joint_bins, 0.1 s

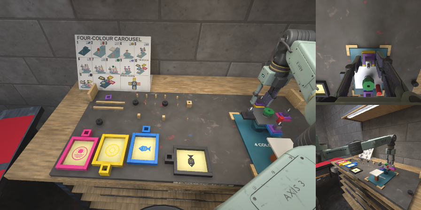R joints 65 102 -87 55 -82 99 -10, 754 -393 127, 0 0 -100, 1 -100 0, 40. Torso joints 619. Base. Camera 239 5 554, 73 5 -68, 7 -100 0

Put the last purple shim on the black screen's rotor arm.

127 130 129 126 129 130 127 85 128 128 128 128
